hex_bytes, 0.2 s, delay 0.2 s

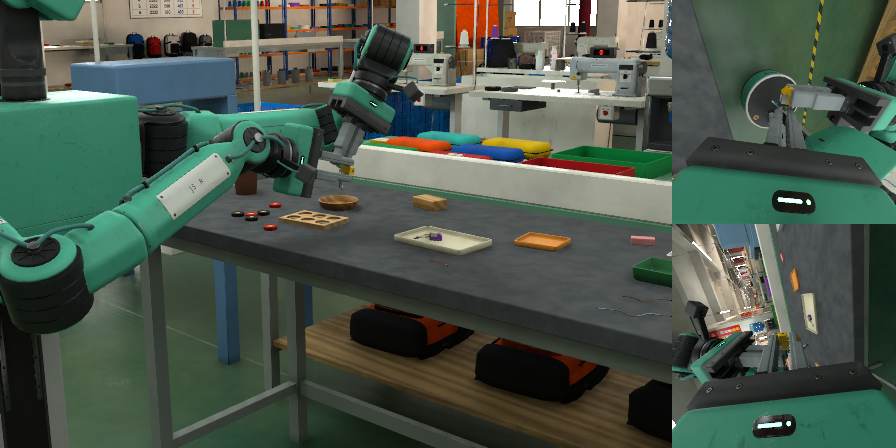R 9 255 1408, 76 27 60, -21 96 -17, 16. L 4 246 1445, -40 86 -31, -68 -50 -53, 7. Camera 458, 0 24 97, 100 1 0

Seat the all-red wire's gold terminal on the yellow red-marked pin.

800800800800800800FF27BF6A06F487E7E7AF7D27
